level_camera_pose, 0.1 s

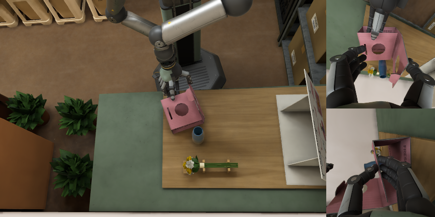R -97 1270 521, 6 20 -98, 1 98 20, 0, tips 0 -13 145, 23 2 144, 0 4 145, -23 5 146. L -75 1142 519, 12 97 -23, 96 -5 29, 92, tips 0 68 141, 23 -42 147, 0 -42 147, -23 -42 147. Base. Camera 2176, -11 93 34, 99 11 0
R476817380506520402501598520000t500500500i500500500m500500500r500500500 L481785380512597477596495529092t500500500i500500500m500500500r500500500 B500500500

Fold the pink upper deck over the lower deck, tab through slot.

R476818380506520402501598520000t500509496i500495498m500497498r500494498 L482785379505597475596503529089t500495502i500499500m500499500r500499500
